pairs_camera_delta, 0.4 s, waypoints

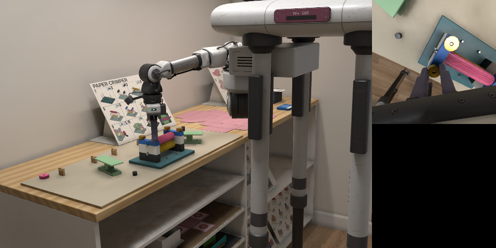R -112 42 1550, 4 97 23, -13 -23 97, 22. Base. Camera 1381, -4 -97 -23

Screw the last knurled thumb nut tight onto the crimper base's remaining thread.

position x=+0 y=+2 z=+0 rotation rx=+2.5 ry=+51.1 rz=+12.0 grip=-21 | base forward=+0 left=+0 turn_left=+0.0
